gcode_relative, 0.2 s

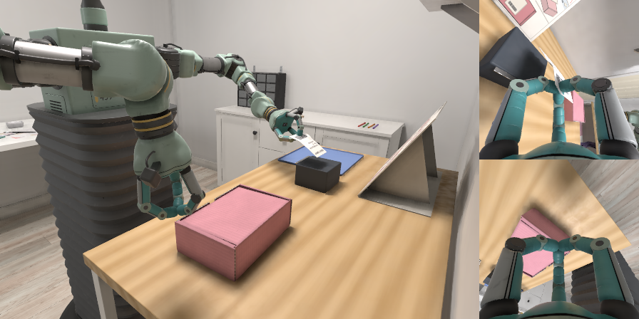R 518 -166 141, 8 14 -99, -98 -19 -11, 0, tips 0 -9 132, 7 3 133, -6 3 133. L 481 406 155, 88 -38 -29, 31 -2 95, 0, tips 0 8 133, 5 -4 132, -5 -4 132. Base. Camera 862 -453 396, -56 76 -33, 80 60 1

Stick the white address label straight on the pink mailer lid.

T1 G91 G1 X2.4 Y4.1 Z-1.9 A0.0 B0.0 C0.6 S0.0
T2 G91 G1 X1.3 Y-26.3 Z0.2 A0.0 B0.0 C0.0 S19.9
T2 M100 (thumb) 0.0 1.2 1.9
T2 M100 (index) 0.0 0.0 -1.0
